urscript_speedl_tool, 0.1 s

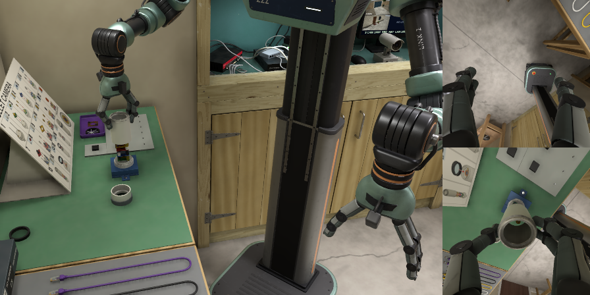R -282 613 1113, 1 100 1, 69 -1 73, 49, tips 0 -33 145, 12 33 146, -12 33 146. L 271 538 544, 0 100 0, -82 0 58, 126, tips 0 75 145, 12 -74 147, -12 -74 147. Base. Camera 1627, 1 53 85, 100 -3 0

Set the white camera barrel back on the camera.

speedl(in_tool([0.001, 0.003, 0.028, 0.00, 0.00, 0.00]), a=5) # right
rq_move(185) # right
set_thumb([0.000, 0.000, 0.000]) # right
set_index([0.000, 0.000, 0.000]) # right
set_middle([0.000, 0.000, 0.000]) # right
speedl(in_tool([0.000, 0.000, 0.000, 0.00, 0.00, 0.00]), a=5) # left
rq_move(0) # left
set_thumb([0.000, 0.000, 0.000]) # left
set_index([0.000, 0.000, 0.000]) # left
set_middle([0.000, 0.000, 0.000]) # left
set_base([0.000, 0.000, 0.00])
